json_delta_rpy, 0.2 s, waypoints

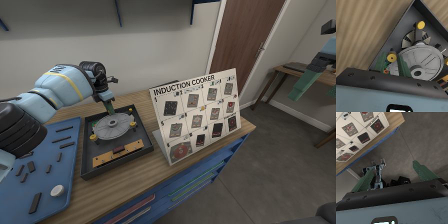R 402 -420 1155, 0 0 -100, 0 -100 0, 110. L 694 233 929, 0 0 -100, -75 -66 0, 32. Base. Camera 203 -11 1306, 75 -10 -65, -13 -99 0

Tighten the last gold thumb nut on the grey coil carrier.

{"right": {"position": {"x": -0.1, "y": 0.1, "z": 0.1}}, "left": {"position": {"x": -0.2, "y": -0.1, "z": -0.5}, "rotation": {"roll": -0.1, "pitch": 0.1, "yaw": 10.5}}}
